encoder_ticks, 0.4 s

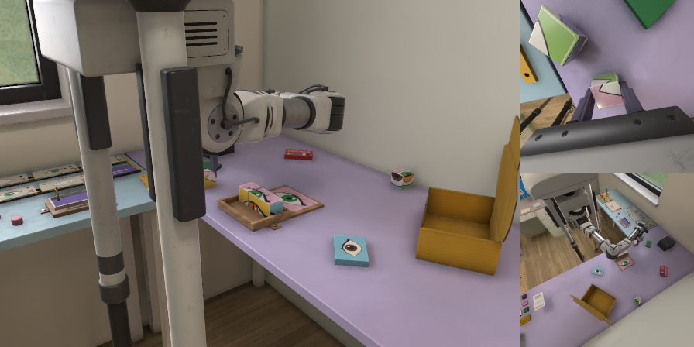R joints -7 81 -95 105 80 -88 23, 482 425 33, 0 0 -100, 100 -1 0, 45. Torso joints 616. Base. Camera -103 -607 521, 56 74 -38, 80 -60 1
1967,2969,970,3240,2959,1052,2312,45,616,0,0,2048

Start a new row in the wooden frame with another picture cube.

1968,2975,981,3245,2967,1043,2317,40,616,0,0,2048
